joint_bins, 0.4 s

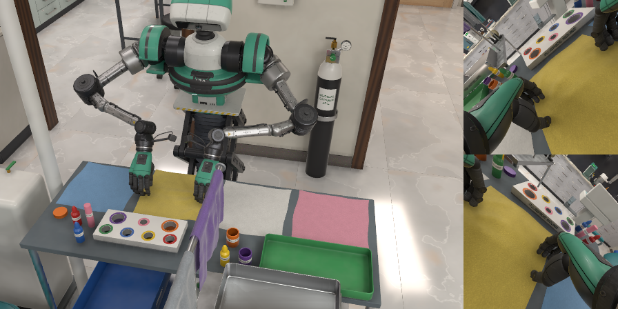R joints 62 50 -79 117 30 -68 69, 482 -113 15, 1 3 -100, 100 8 1, 38, tips 15 18 125, 21 70 125, 4 71 125, -13 70 122, -28 75 110. L joints 55 45 -71 116 26 -73 66, 478 88 15, 1 -3 -100, -100 9 -1, 39, tips 15 -17 125, 21 -71 125, 4 -72 125, -13 -71 122, -28 -76 110. Torso joints 258. Base. Camera 1694 427 1115, -79 -15 -59, -19 98 1

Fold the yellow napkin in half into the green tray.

129 126 129 124 129 129 126 54 128 128 128 128 123 128 128 123 128 128 122 128 128 123 128 129 126 128 124 126 130 127 60 128 131 128 128 132 128 128 133 128 128 133 128 128 132 128 128 128 128 128
